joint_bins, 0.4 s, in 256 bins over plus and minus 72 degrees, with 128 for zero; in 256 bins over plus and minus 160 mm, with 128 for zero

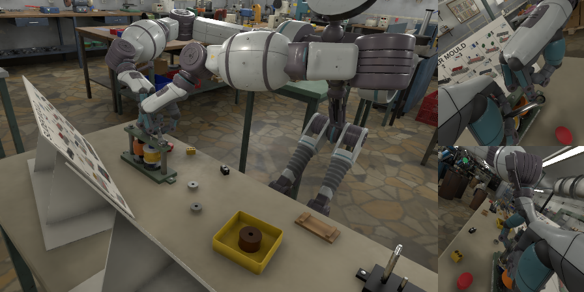R joints -40 116 66 92 151 -51 -73, 762 -289 124, 10 33 -94, 26 90 34, 0, tips 30 55 100, 26 60 154, 8 55 93. L joints 135 12 -102 90 73 -59 62, 777 -215 107, -5 -2 -100, -90 43 4, 0, tips 25 -44 133, 27 -72 134, 9 -56 79. Torso joints 346. Base. Camera 1280 444 514, -68 -57 -47, -67 74 7

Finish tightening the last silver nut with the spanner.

133 123 123 139 121 140 140 0 128 128 128 128 128 128 128 128 128 127 130 128 130 131 132 118 0 128 128 128 128 128 128 128 128 128 131 128 128 128
